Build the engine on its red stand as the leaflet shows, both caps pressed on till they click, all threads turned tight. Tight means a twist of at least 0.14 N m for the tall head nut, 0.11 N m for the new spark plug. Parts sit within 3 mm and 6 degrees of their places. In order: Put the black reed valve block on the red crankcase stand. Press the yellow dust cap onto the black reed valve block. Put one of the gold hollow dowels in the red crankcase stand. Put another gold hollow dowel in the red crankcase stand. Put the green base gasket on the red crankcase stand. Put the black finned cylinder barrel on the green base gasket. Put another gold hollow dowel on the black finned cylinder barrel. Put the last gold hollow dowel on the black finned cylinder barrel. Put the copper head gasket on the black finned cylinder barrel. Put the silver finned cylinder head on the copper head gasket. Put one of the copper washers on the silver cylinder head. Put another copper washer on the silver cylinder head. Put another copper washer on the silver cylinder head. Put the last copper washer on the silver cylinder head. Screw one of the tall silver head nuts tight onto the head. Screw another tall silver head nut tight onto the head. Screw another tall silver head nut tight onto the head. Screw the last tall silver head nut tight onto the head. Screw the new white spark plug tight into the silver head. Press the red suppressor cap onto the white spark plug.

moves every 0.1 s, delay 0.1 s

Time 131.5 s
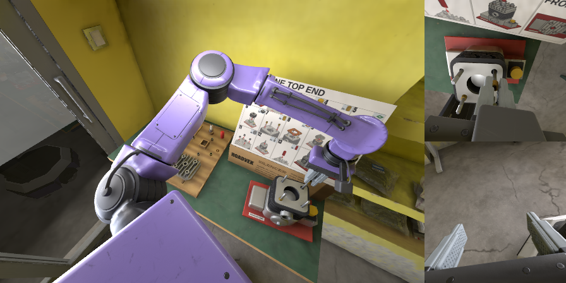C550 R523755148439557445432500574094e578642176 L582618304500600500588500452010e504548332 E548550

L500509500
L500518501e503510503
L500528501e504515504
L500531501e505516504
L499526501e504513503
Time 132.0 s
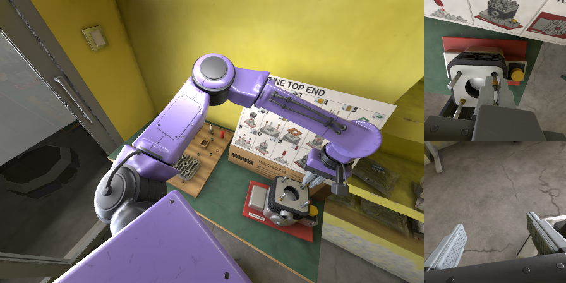C550 R523755148439557445432500574094e578642176 L582623304500600500588500452010e505550333 E548550

L500518501
L500510501
hold
hold
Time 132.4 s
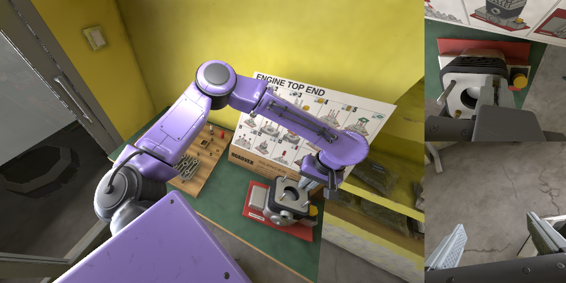C550 R523755148439557445432500574094e579642176 L582629304500600500588500452010e506553334 E548550

hold
L500500501500500500511
hold
hold
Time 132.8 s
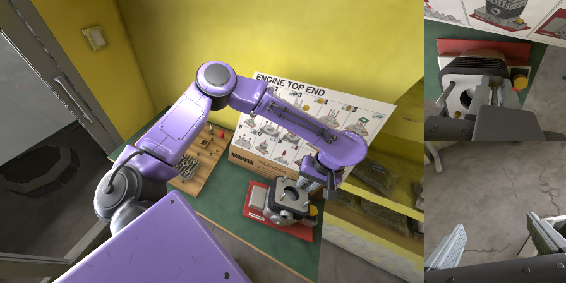C550 R523755148439557445432500574094e578642176 L582630304500600500588500452021e506553334 E548550

hold
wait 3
L500493500
L500483500
L500465500e494484497
